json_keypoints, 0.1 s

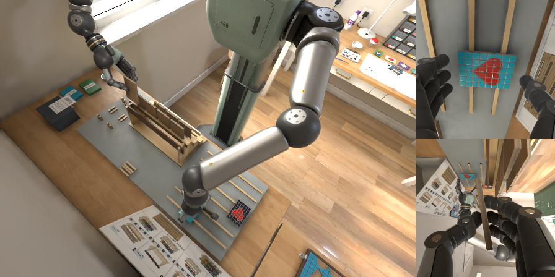R 490 -204 1174, 6 79 -62, -99 -1 -10, 1, tips 0 -12 143, 23 6 146, 0 7 146, -23 8 145. L 629 221 919, -1 0 -100, 100 -3 -1, 95, tips 0 57 145, 23 -56 146, 0 -56 147, -23 -55 147. Base. Camera 776 296 1742, -45 -23 -86, -60 79 11
{"right": {"points": [483.5, -298.6, 1248.2, 500.8, -204.3, 1175.3, 480.1, -204.4, 1173.2], "thumb": [0.0, -11.9, 143.2], "index": [23.0, 6.1, 145.6], "middle": [0.0, 6.7, 145.9], "ring": [-23.0, 7.7, 145.1]}, "left": {"points": [630.8, 220.9, 1039.1, 686.9, 219.1, 918.3, 571.5, 222.0, 919.9], "thumb": [0.0, 57.4, 144.7], "index": [23.0, -55.6, 146.5], "middle": [0.0, -55.7, 146.5], "ring": [-23.0, -55.4, 146.7]}, "base": [0.0, 0.0, 0.000]}

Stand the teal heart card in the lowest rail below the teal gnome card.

{"right": {"points": [435.1, -315.1, 1240.3, 457.1, -221.0, 1168.4, 437.4, -221.5, 1164.5], "thumb": [0.0, 10.7, 130.2], "index": [23.0, -7.7, 138.9], "middle": [0.0, -8.1, 139.0], "ring": [-23.0, -4.1, 139.8]}, "left": {"points": [630.0, 221.4, 1039.4, 687.0, 219.9, 918.9, 571.1, 222.8, 919.9], "thumb": [0.0, 57.2, 144.8], "index": [23.0, -56.5, 146.4], "middle": [0.0, -56.7, 146.4], "ring": [-23.0, -55.2, 146.7]}, "base": [0.1, 0.0, 0.000]}
